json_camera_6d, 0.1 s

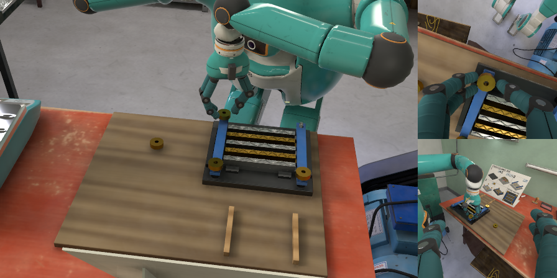R -140 -394 1123, 41 80 -45, -83 12 -55, 126, tips 0 -75 146, 12 74 147, -12 74 147. L 36 -67 1118, -4 77 64, 98 -9 16, 28, tips 0 23 145, 12 -22 146, -12 -22 147. Base. Camera 725, 3 -78 -63
{"right": {"position": [-0.140, -0.394, 1.123], "rotation": [0.389, -0.594, -0.704, -0.825, 0.115, -0.553], "gripper": 0.126, "thumb": [0.000, -0.075, 0.146], "index": [0.012, 0.074, 0.147], "middle": [-0.012, 0.074, 0.147]}, "left": {"position": [0.036, -0.067, 1.118], "rotation": [-0.176, -0.631, 0.755, 0.984, -0.085, 0.158], "gripper": 0.028, "thumb": [0.000, 0.023, 0.145], "index": [0.012, -0.022, 0.146], "middle": [-0.012, -0.022, 0.147]}, "base": [0.000, 0.000, 0.000]}

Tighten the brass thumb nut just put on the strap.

{"right": {"position": [-0.140, -0.394, 1.123], "rotation": [0.389, -0.594, -0.704, -0.825, 0.115, -0.553], "gripper": 0.126, "thumb": [0.000, -0.075, 0.146], "index": [0.012, 0.074, 0.147], "middle": [-0.012, 0.074, 0.147]}, "left": {"position": [0.036, -0.067, 1.118], "rotation": [-0.604, -0.522, 0.602, 0.797, -0.366, 0.481], "gripper": 0.035, "thumb": [0.000, 0.027, 0.145], "index": [0.012, -0.024, 0.146], "middle": [-0.012, -0.026, 0.147]}, "base": [0.000, 0.000, 0.000]}
